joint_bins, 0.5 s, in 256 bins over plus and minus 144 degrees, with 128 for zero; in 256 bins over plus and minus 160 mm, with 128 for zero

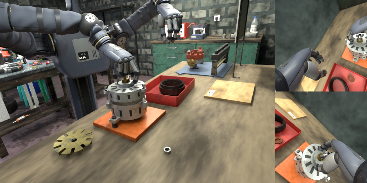R joints 114 33 -106 114 74 -59 64, 514 -34 160, 2 1 -100, 90 43 2, 45, tips 16 16 124, 24 75 125, 6 77 125, -10 43 56, -22 41 51. L joints 140 50 -118 112 97 -63 45, 513 183 273, 0 0 -100, -96 26 0, 29, tips 15 -25 124, 23 -69 125, 6 -69 125, -9 -40 66, -21 -39 60. Torso joints 607. Camera 1002 -344 345, -75 55 -37, 62 78 -9

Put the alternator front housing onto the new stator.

128 128 128 128 128 128 128 169 128 114 129 128 141 129 128 141 129 128 126 130 129 127 131 128 128 128 128 128 128 128 76 128 128 128 128 128 128 128 128 128 128 128 128 128 128 128 128
